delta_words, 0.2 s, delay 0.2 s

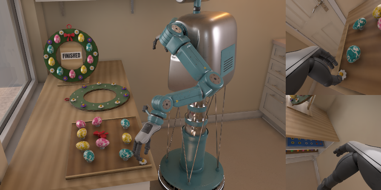R 125 518 1810, 0 100 0, -77 0 64, 96, tips 15 -12 123, 21 106 124, 4 106 125. L -7 666 799, -3 100 -5, 59 6 80, 30, tips 15 -24 124, 24 -69 125, 7 -69 125. Base. Camera 719, 0 44 90, 100 1 0

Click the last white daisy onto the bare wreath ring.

R right 0 L down 23 tipnear 1 tipleft 1 close 13t500494500i500509500m500508500
